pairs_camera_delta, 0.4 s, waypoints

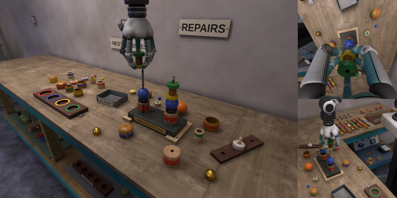R -36 -129 592, 1 89 45, 97 10 -20, 37, tips 0 -26 146, 24 -7 146, 16 22 146, -15 21 146, -25 -8 147. Base. Camera 387, -1 -89 -45

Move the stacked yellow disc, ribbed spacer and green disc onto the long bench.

position x=-94 y=+55 z=+28 rotation rx=+0.2 ry=-3.2 rz=-1.6 grip=-15 thumb thumb_x=+0 thumb_y=+8 thumb_z=-4 index index_x=-14 index_y=+5 index_z=-7 middle middle_x=-8 middle_y=-12 middle_z=-6 ring ring_x=+9 ring_y=-11 ring_z=-6 little little_x=+15 little_y=+5 little_z=-7 | base forward=+0 left=+0 turn_left=+0.0
